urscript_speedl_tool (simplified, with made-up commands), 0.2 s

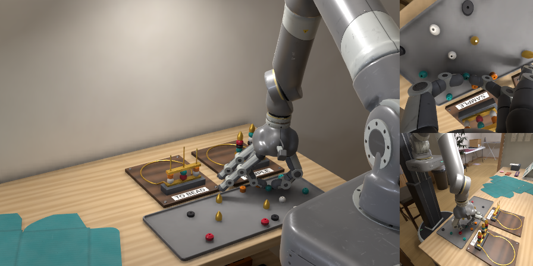R 198 761 1325, -5 100 0, -100 -5 0, 10, tips 0 -18 158, 30 119 162, 0 15 160, -30 119 162. Camera 782, 1 42 91, 100 -3 0

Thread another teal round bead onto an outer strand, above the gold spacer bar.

speedl(in_tool([0.003, 0.035, -0.144, 0.00, 0.00, 0.00]), a=5)
rq_move(244)
set_thumb([0.000, 0.000, 0.000])
set_index([0.000, -0.005, 0.001])
set_middle([0.000, 0.000, 0.000])
set_ring([0.000, -0.017, 0.013])
